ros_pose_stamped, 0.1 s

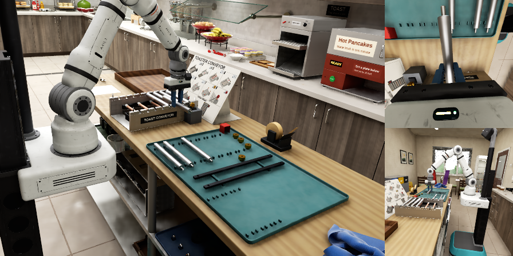R 535 159 151, 0 -1 -100, -100 -8 0, 22. Base. Camera -152 -1054 635, 50 77 -39, 85 -52 6
pose: {position: {x: 0.5347, y: 0.1593, z: 0.1510}, orientation: {x: 0.736, y: -0.677, z: 0.002, w: 0.002}}
gripper: {position: 0.0221}
base: {forward: 0.0000, left: 0.0000, turn_left: 0.000}

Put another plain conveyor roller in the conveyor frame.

pose: {position: {x: 0.5298, y: 0.2190, z: 0.1507}, orientation: {x: 0.736, y: -0.677, z: 0.000, w: 0.000}}
gripper: {position: 0.0000}
base: {forward: 0.0001, left: 0.0000, turn_left: 0.000}
